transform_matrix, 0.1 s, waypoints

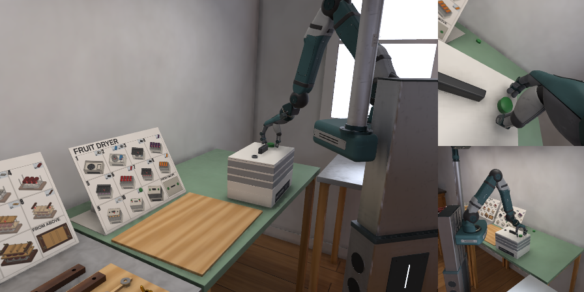R 440 221 200, 3 1 -100, 88 47 3, 54, tips 15 12 124, 24 81 125, 7 81 126. Base. Camera -847 763 548, 94 -22 -26, -23 -97 2
matrix: -0.472 0.881 0.026 0.440 0.881 0.472 0.013 0.221 -0.001 0.029 -1.000 0.200; gripper: 0.054; thumb: 0.015 0.012 0.124; index: 0.024 0.081 0.125; middle: 0.007 0.081 0.126
base: 0.000 0.000 0.000

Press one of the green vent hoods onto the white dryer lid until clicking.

matrix: -0.472 0.882 0.016 0.440 0.882 0.472 0.005 0.221 -0.004 0.016 -1.000 0.200; gripper: 0.044; thumb: 0.015 0.017 0.124; index: 0.024 0.076 0.125; middle: 0.007 0.076 0.126
base: 0.001 0.000 0.000
